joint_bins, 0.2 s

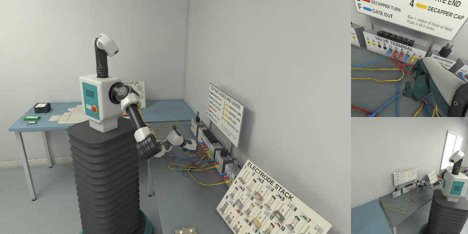R joints -41 53 118 -15 -39 108, 351 -396 83, 39 22 -90, 74 -66 16, 12, tips 18 28 107, 17 66 108, 7 43 74, -10 40 66, -21 39 59. Torso joints 419. Base. Camera -778 -1104 846, 75 56 -37, 61 -79 4

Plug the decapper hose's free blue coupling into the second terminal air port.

115 154 122 129 167 129 32 128 128 128 128 128 128 128 128 128 128 128 128 128 128 128 128 128 128 128
